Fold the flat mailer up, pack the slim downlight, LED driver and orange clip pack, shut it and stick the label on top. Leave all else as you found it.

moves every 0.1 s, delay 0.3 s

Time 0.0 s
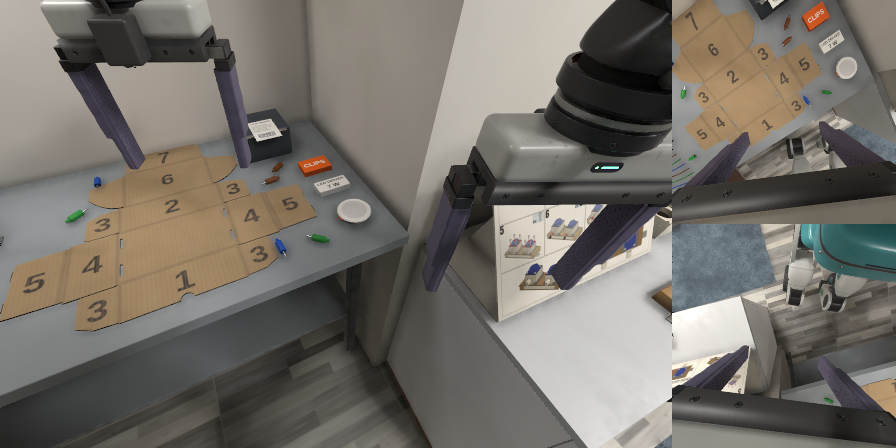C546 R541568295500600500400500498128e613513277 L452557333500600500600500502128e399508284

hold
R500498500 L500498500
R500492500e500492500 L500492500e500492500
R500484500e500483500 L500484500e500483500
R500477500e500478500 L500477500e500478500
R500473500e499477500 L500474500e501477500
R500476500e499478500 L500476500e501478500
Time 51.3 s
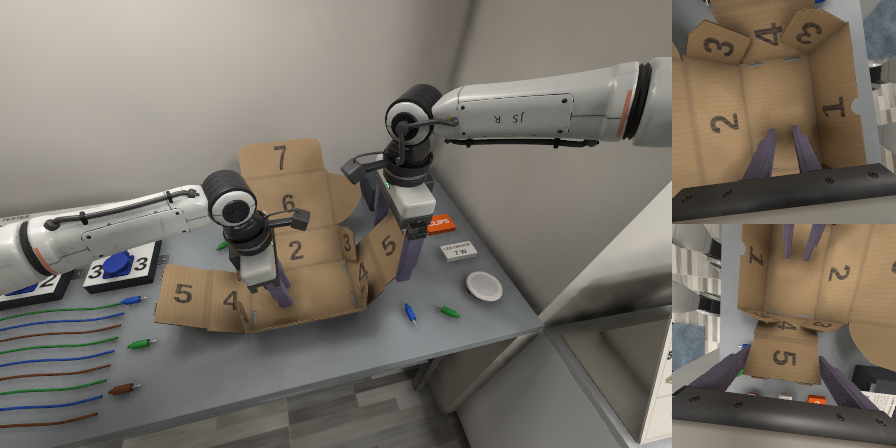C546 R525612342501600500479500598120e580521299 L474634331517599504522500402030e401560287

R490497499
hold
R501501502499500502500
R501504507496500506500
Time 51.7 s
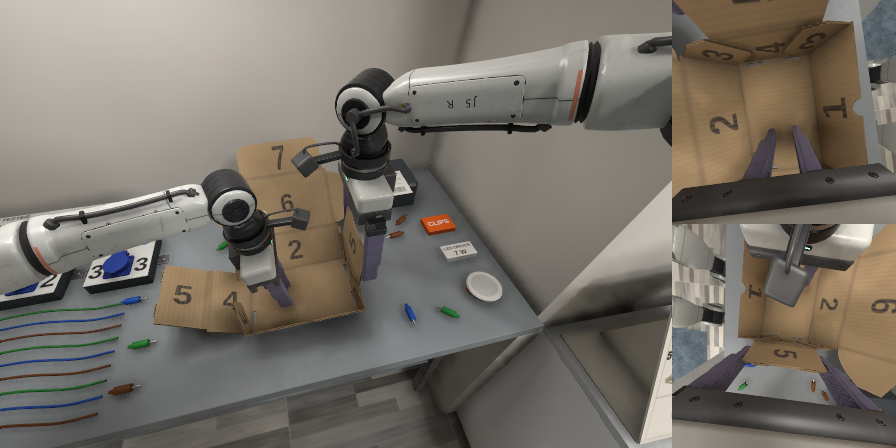C546 R509606339502600500479500598119e570519301 L474633331517599504522500402030e401559287

R500505511493500510500
R500507513492500511500
R499508512493500511500
R499514510494500509500
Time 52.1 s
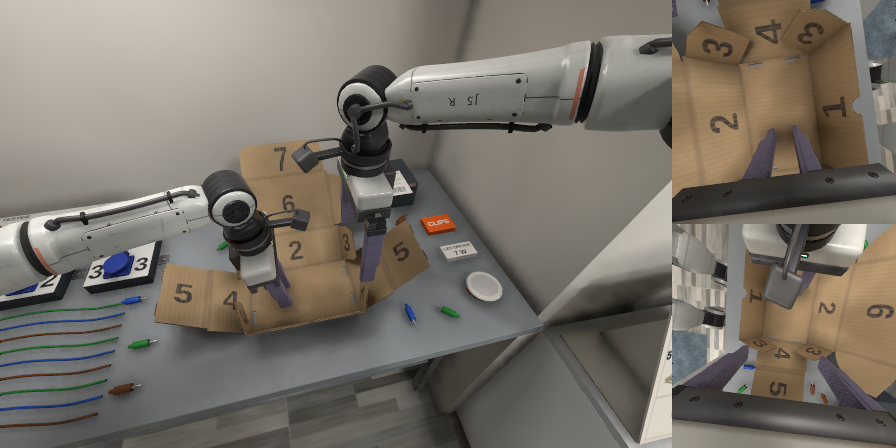C546 R508606339499600499479501598128e571521301 L474634331517599504522500402030e401560287

R500519508496500507500
R499519505498500504500
R500515500
R502507488502500500500
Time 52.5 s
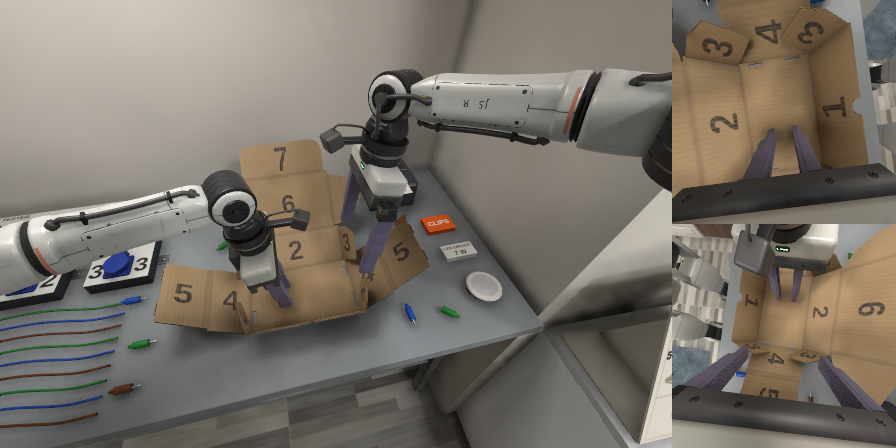C546 R508608344483598488478508597128e574529302 L474634331517599504522500402030e401560287

R506504477503500500500
R505506481504500500500
R502508491504501500471 L499508500
R497507497502500500500 L499500500
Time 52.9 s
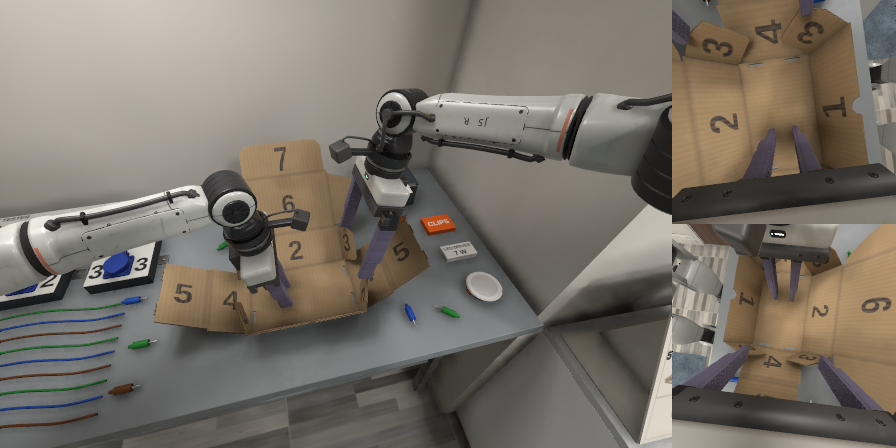C546 R508614344477597488478507597128e577533302 L474634331517599504522500402030e401560287

R495507499 L498490500500501500484
R495507498499500500500 L494470500
L491454499e488476500
L489449498
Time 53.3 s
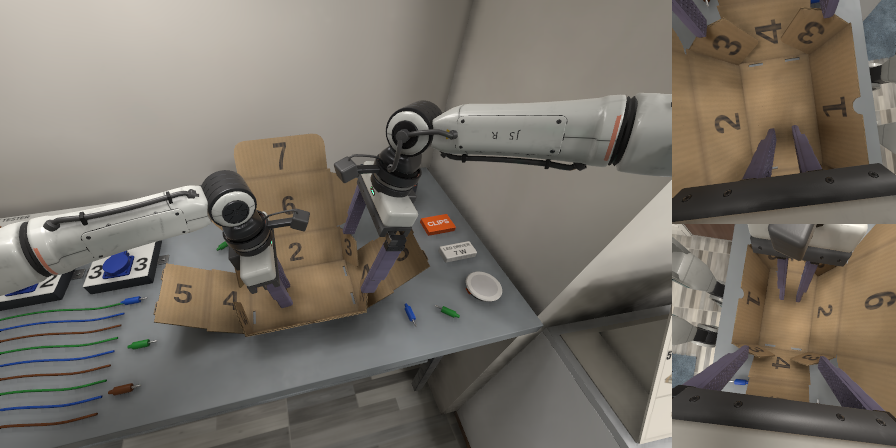C546 R509614339476597495479499598127e583530299 L474634331516599504522500402030e400560287

L488452497499498499500
L478464496496486497500
L467476494494474496500
L462482493493468495500
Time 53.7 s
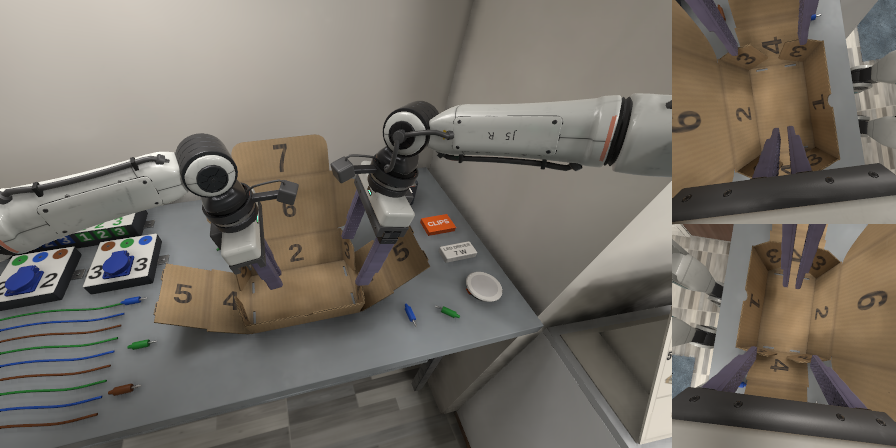C546 R508615339476597496479499598099e583530300 L470617330517598505521501402014e396551286

L462483492493467495500
L463483492493468495500
L463485492492468495500e474488470
Re497499501 L462491492491467494500e476491468
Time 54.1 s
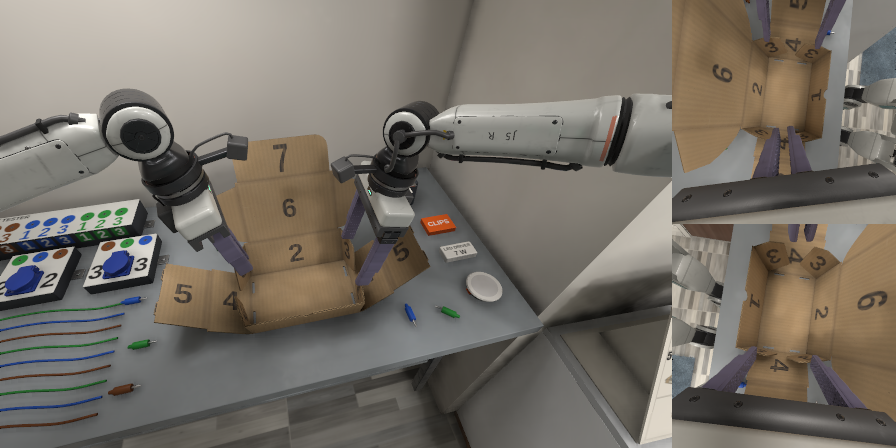C546 R508615339476597496479499598099e583530299 L458604327521598504551493415014e385547278

L461497492491467494500e478497465
L461504492491467493500e481497465
L461509492490467493500
L460511492489467493500
